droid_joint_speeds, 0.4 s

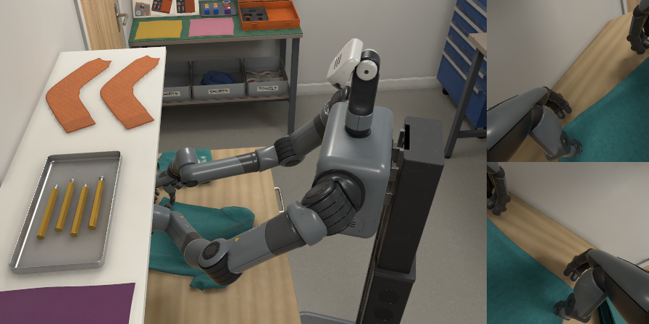R joints 33 13 -29 63 10 -53 31, 697 -136 30, 0 0 -100, 100 7 0, 51, tips 17 12 123, 27 80 125, 6 80 125, -15 78 121. L joints 51 30 -72 67 28 -47 65, 694 97 31, -1 0 -100, -100 4 1, 53, tips 17 -12 124, 27 -81 124, 6 -81 125, -15 -77 121. Torso joints 735. Base. Camera 49 1025 1273, 22 -74 -64, -96 -27 -2

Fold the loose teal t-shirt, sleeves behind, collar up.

[0.09, -0.02, 0.00, -0.14, 0.03, 0.05, -0.02, 0.47, 0.000, 0.000, 0.000, 0.000, 0.000, 0.000, 0.000, 0.000, 0.000, 0.000, 0.000, 0.000, 0.04, -0.06, 0.00, -0.14, 0.06, 0.05, -0.06, 0.47, 0.000, 0.000, 0.000, 0.000, 0.003, 0.001, 0.000, 0.000, 0.000, 0.000, 0.000, 0.000, 0.000, 0.000, 0.000, 0.000]
